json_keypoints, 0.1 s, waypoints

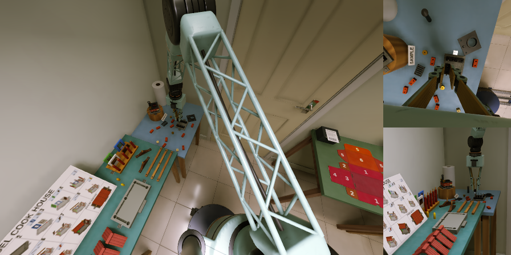R 656 582 87, -1 1 -100, 0 -100 -1, 16. Camera 48 235 944, 53 20 -82, 35 -94 0
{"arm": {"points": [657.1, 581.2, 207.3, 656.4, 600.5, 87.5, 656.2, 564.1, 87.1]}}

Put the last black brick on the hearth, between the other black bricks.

{"arm": {"points": [656.4, 582.8, 195.3, 656.4, 596.9, 75.2, 656.4, 567.6, 75.4]}}
